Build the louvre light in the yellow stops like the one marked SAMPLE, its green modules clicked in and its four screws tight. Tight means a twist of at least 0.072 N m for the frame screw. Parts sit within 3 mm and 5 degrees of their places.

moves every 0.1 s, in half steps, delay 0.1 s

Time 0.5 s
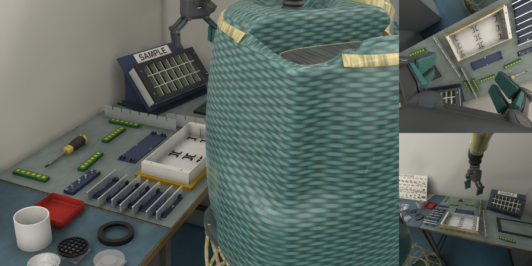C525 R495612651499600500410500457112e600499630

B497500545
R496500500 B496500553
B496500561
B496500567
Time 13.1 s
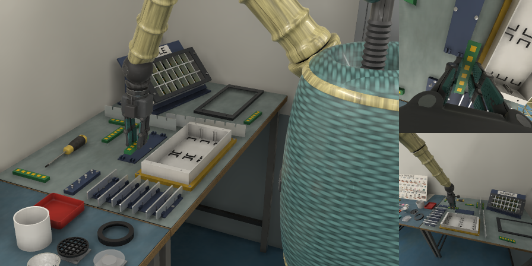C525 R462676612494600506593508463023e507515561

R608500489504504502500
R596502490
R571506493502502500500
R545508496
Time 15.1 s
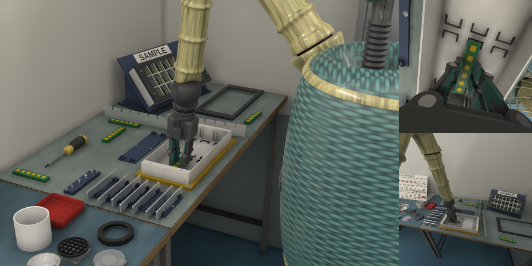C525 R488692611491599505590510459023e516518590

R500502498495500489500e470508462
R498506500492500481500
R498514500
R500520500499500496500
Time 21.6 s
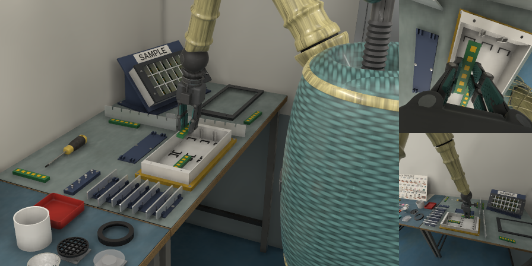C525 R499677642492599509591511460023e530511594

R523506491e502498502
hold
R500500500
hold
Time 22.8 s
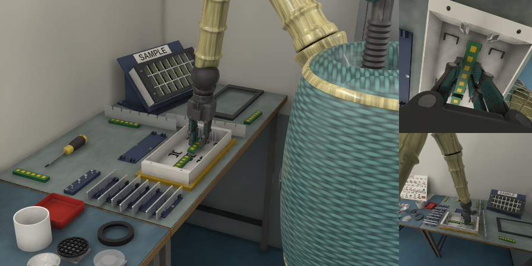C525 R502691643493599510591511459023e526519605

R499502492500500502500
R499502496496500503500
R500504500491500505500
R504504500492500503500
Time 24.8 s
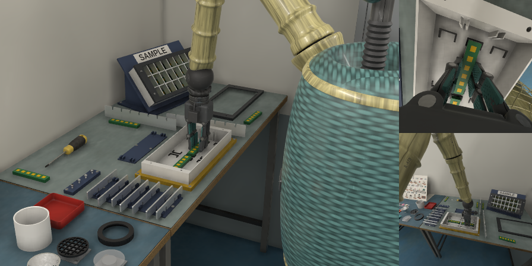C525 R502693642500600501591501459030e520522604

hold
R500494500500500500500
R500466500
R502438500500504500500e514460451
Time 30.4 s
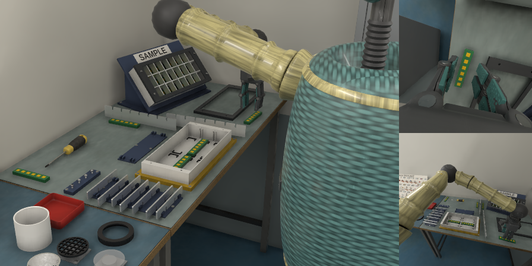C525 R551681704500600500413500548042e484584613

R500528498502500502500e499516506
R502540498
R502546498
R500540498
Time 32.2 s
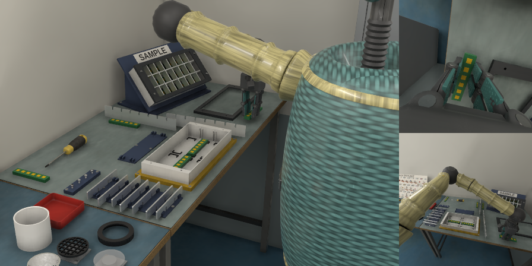C525 R549682702499600501412499548023e483585613

R452442448503498504500e470460430
R429474423505498507500e459466406
R418492411505496507500e455474392
R417496409505496507500e461476390
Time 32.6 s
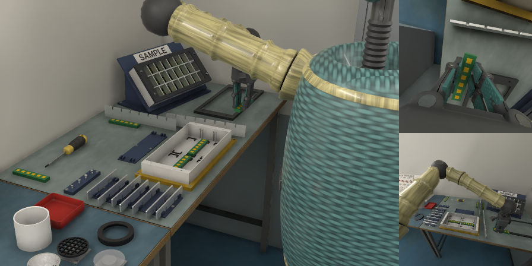C525 R536677688495600505412493546023e475577593

R419500409505496507500e467478389
R419500409505496509500e472480386
R419500409505496509500e478486386
R418498411505496509500e482486383
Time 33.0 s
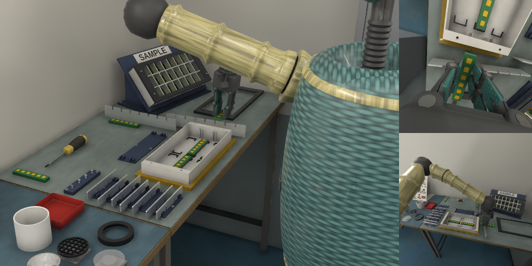C525 R518677668489599509411486543023e468573567

R419498409505496509500e489486380
R420498412505496507500e493492376
R426500418505498507500e509472396
R432504427503498506500e527432427
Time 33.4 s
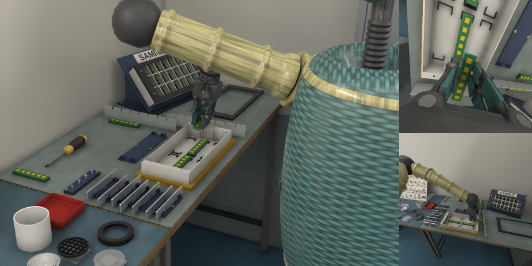C525 R500677649483598514411479540023e468569541

R452506446501498506500e533424464
R470508466501498504500e528442489
R486506484e514470500
R495502495
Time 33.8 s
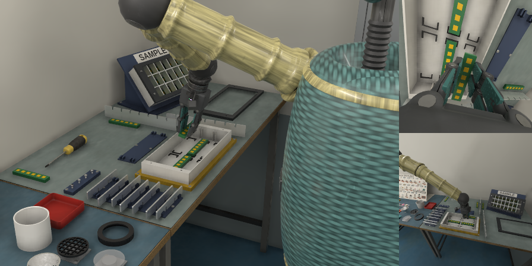C525 R493679640480597515411476539023e473557536

hold
hold
R498516502e507486523
R494534503500498502500e511476544
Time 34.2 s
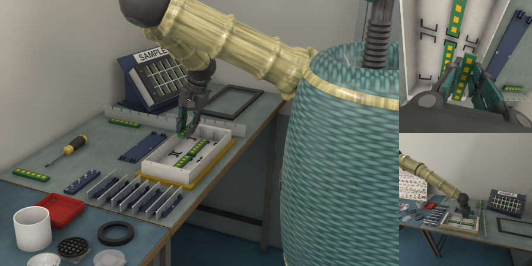C525 R492680640480597515411476539023e473556538

R491544505e509478554
R490548503498500500500e507484555
R490540501498500500500e501500538
R492526501e496512520
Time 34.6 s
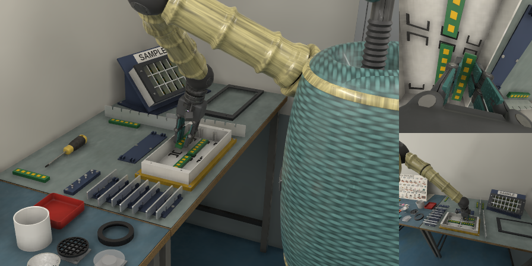C525 R490690641479597514411476539023e475553548

R496512498
R497502494498500502500
R499500496496500503500
R500502500491500505500
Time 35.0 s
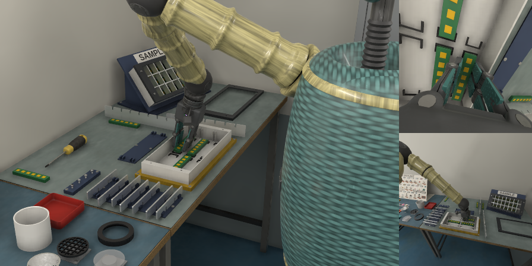C525 R489692641478597511411475539023e474554550

R502502500
R502502500498500502510
R502502500500500500506
hold
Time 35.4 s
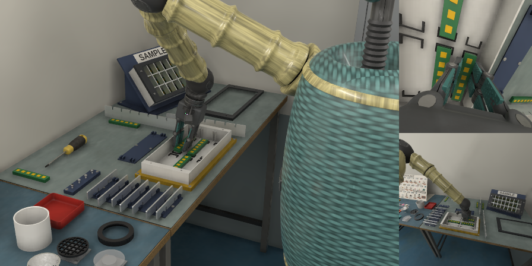C525 R490692641478597509411476540033e475553553

R500500500
R500496498
R502480498
R504466499
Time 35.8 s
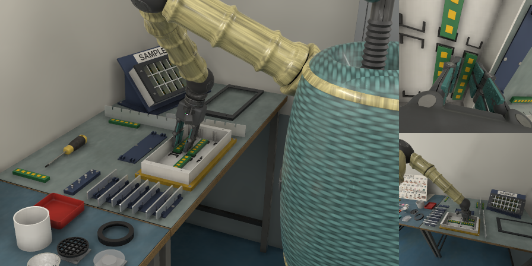C525 R490691641477597509412476540029e476552553

R502474498
hold
hold
R500502500500500500478
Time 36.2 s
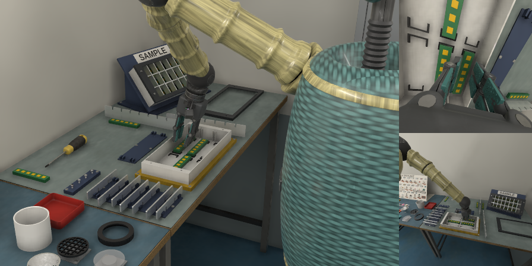C525 R490687641477597509412476540029e477549551

hold
R502498498
hold
R500500502498500498500
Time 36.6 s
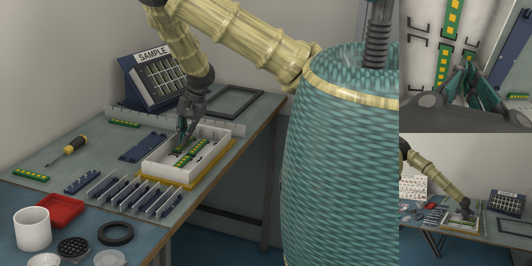C525 R490687641477597509412475540005e477549551

R502506520494500485500e489522509
R504512537489498474500e480542518
R502520532491500479500
R502524518496500487500
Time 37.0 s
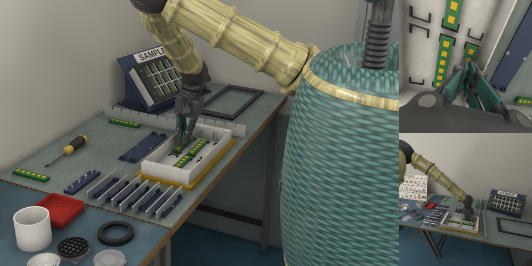C525 R491690646491600503409490541005e474556555

R501520504
R500522500
R498522500
hold
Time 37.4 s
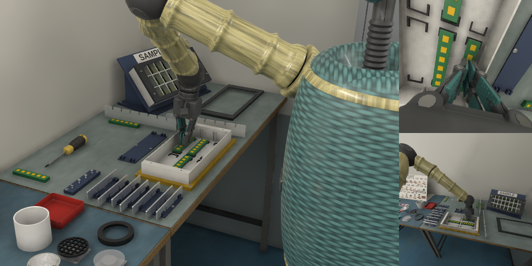C525 R491691647493600503409493540004e473558556

hold
R498508500500500500509
R498490500e503494492
R500460498e510478483
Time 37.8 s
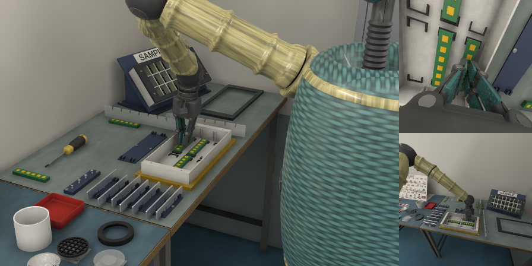C525 R490691647494600502409493540013e473557555

R495434493500498502500e516464470
R461434477500484502500
R422452462500468498500e524452453
R397476451500458496500e534440472
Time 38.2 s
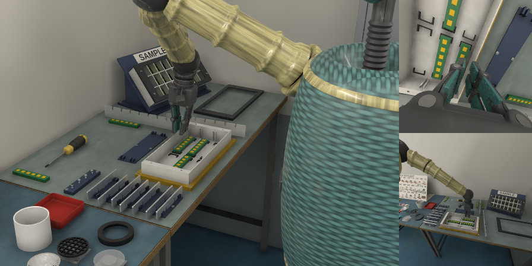C525 R479678641494600502403494525013e477548546

R388492446500456498529e532448486
R386498444500454500500e529458497
R394498448500456500500e517476496
R435498468498474500500e505492495
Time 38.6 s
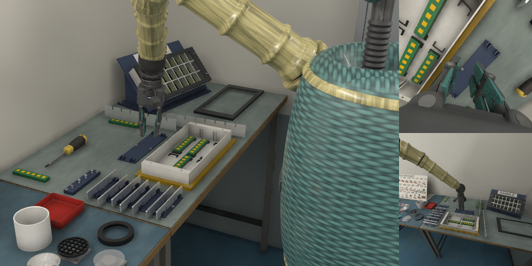C525 R458677631495600500400495495042e483540543

R479500489e500498500
R500500500500500502500
hold
hold
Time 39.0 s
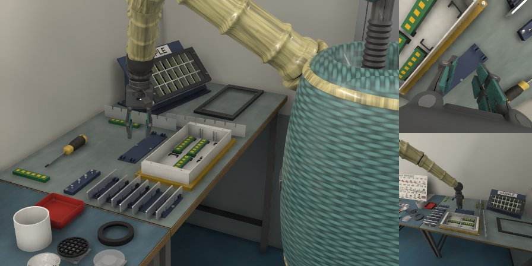C525 R455677629495600500401495491042e483540543

hold
R498500500500498500500
R486502496500494500500
R467504492500488498500
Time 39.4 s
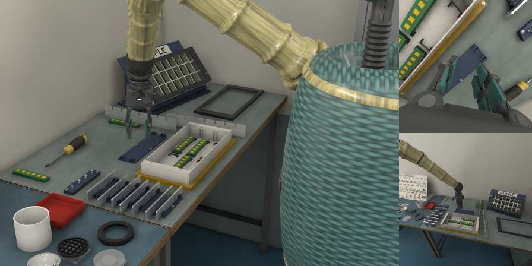C525 R454677629495600500401495489042e483540543

R445506487498478498500
R424510478498470498500
R405512470498464498500
R390512462500458498500
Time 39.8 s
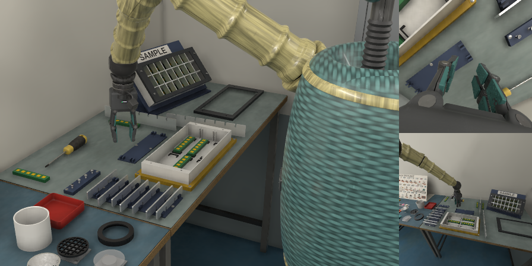C525 R437679625497600498405497468042e479545542

R381512453500452498500e482530502
R376512446500450500500e483530504
R376510440500450500500e482534502
R381508435500452500500e482536498
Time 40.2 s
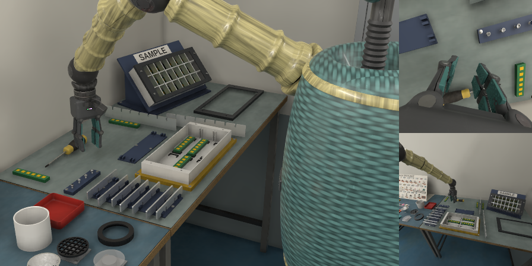C525 R411682613500600497424499436042e475553542

R388504432502454500500e482534498
R399500435502458502500e484530498
R413498441502462502500e486528500
R428498449502470502500e490524501
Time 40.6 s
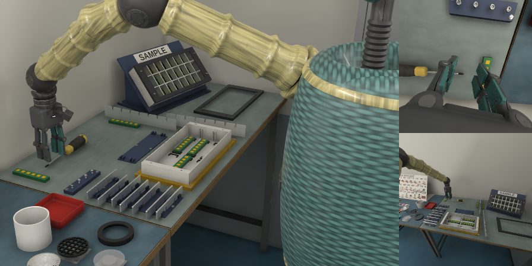C525 R388682599501600499448500414042e471561541

R445498459502476502500e492518501
R461496471500484504500
R480496485500492504500
R495500495
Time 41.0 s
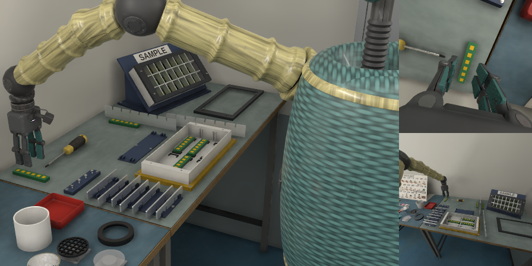C525 R379682592500600500460500408042e470564541

hold
R502500500500500500500
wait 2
R500504498
R498524500
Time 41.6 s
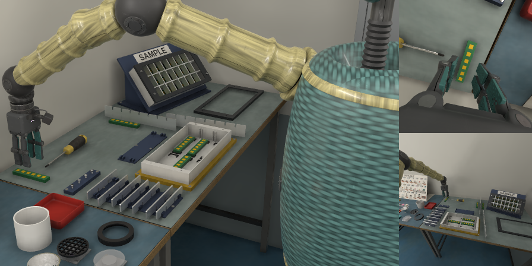C525 R379682592500600500460500408042e470564541

R498546502500502500500
R498554502
R500546500
R502526498
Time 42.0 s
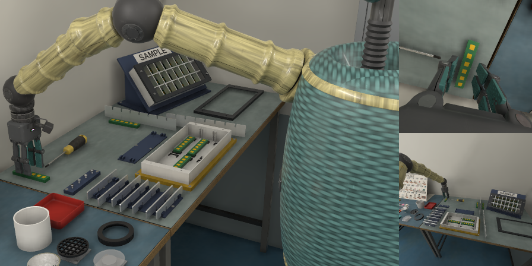C525 R378692592500600500460500409042e467570543

hold
R500498500
R500498500500500500473
R500500500
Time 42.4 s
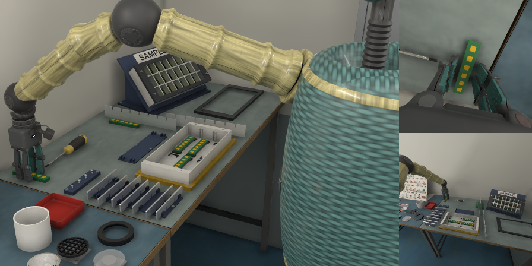C525 R379694592500600500460500409042e467570543

hold
hold
hold
hold
R500476500
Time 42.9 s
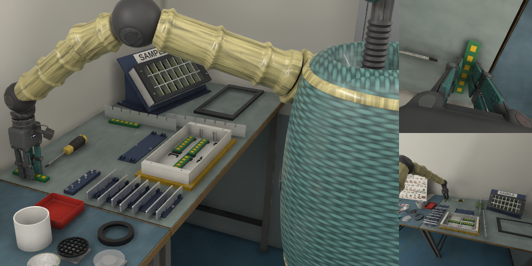C525 R379694592500600500459500409023e467570543

R504452500500502500500
R520428502500508502500e522446485
R543422507498518502500e532428484
R577444516496534503500e544410503
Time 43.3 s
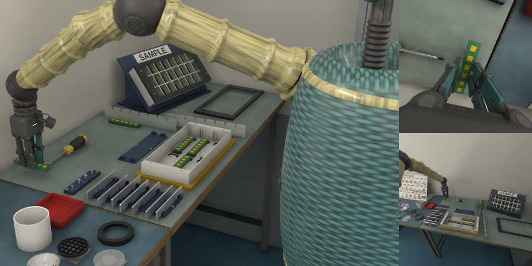C525 R383680593499600499453499412023e472559541

R608476521495546505500e549408508
R622494525495552507500e546420502
R622498523495554505500
R622500523495554505500
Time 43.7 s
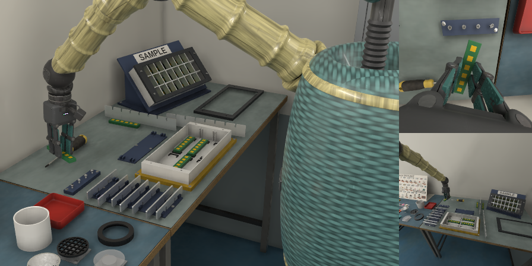C525 R411677599491600498421491440023e482540542

R624500525495554505500
R624500525495554505500e543446507
R624500525497554506500e541452507
R622498523501554506500
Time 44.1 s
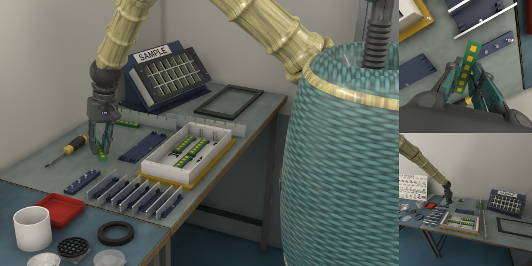C525 R436677604485599499405486472023e493528545

R622498525501554506500
R622500525501554506500
R620500525501552506500
R614500522503550506500e562456568
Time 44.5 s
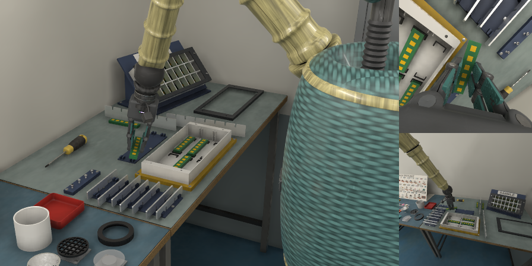C525 R462677610480598507403480513023e506516556

R602502521503544506500
R575508515501532504500
R549512510500522502500
R524508505
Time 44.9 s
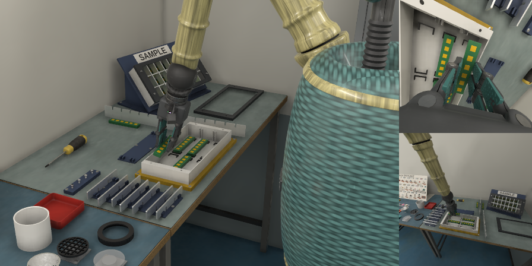C525 R480679614479597514411475537023e524509583

hold
hold
hold
hold
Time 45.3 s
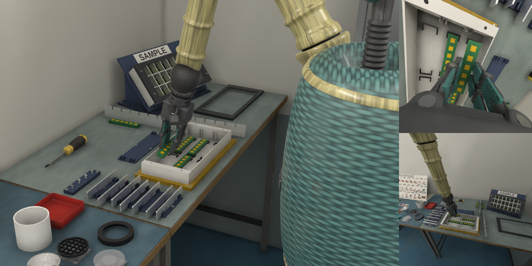C525 R481679613480597514411476538023e525509584

hold
hold
R498500500
hold
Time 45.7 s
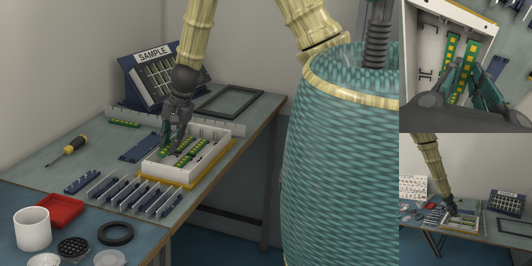C525 R481679614480597514411476538023e525509584

hold
hold
hold
R498514500500502500500
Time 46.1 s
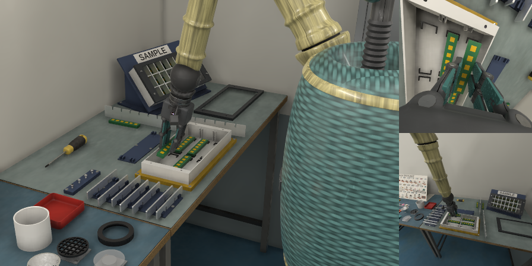C525 R480679614480597514411476538023e525509584

R494532503
R491544509
R489546509498502502500
R489536505
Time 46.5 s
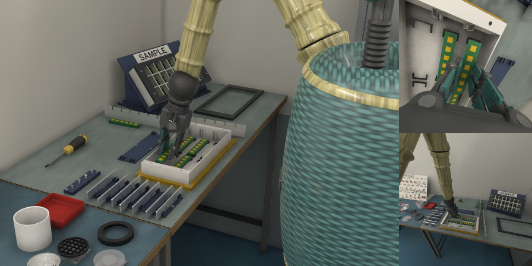C525 R479688615480597514411476539023e528518606

R494524501
R497510496
R499502494498498502500
R500502496494500503500
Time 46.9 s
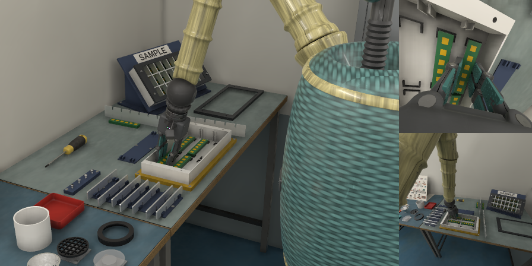C525 R478691615479597513412475540023e529522613

R500504496491500505500
R502502498494500503500
R502502496498500502510
R500502496500500500506
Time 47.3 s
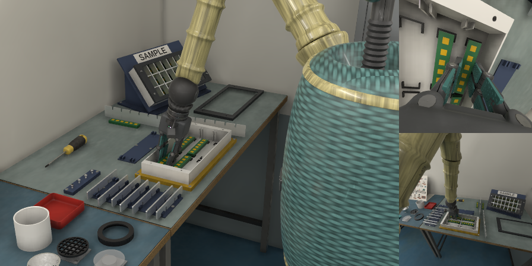C525 R478692615477597510412475541027e532523616

hold
hold
R502496500
R504480499
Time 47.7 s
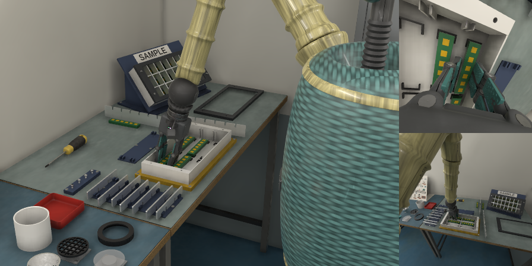C525 R478691615478597510412476541029e532523616

R504466499
R500472496
hold
hold
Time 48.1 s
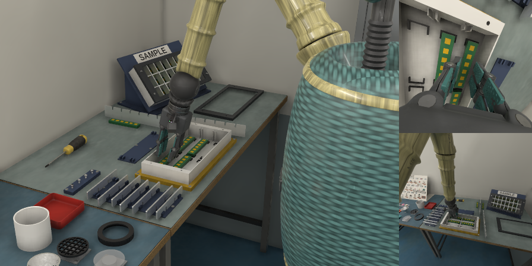C525 R478687615477597510412475541029e531517608

R502502502498500500478
hold
hold
hold
